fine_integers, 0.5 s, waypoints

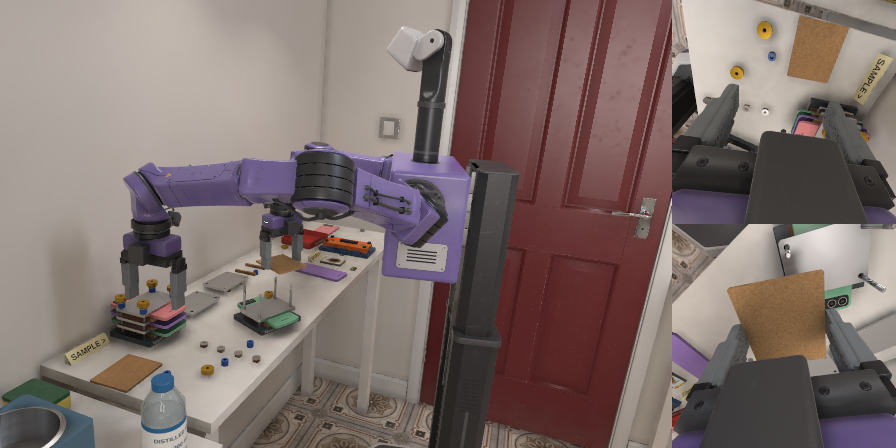R 385 45 137, -1 -1 -100, 64 77 -1, 86. L 549 390 166, 0 0 -100, 98 -19 0, 94. Base. Camera 123 1192 566, 11 -96 -27, -99 -13 6
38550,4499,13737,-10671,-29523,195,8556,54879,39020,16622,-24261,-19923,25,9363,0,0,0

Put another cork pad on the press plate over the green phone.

38892,10590,12801,-9761,-29897,-93,8100,54869,39035,16635,-24265,-19928,34,9363,-16,0,4
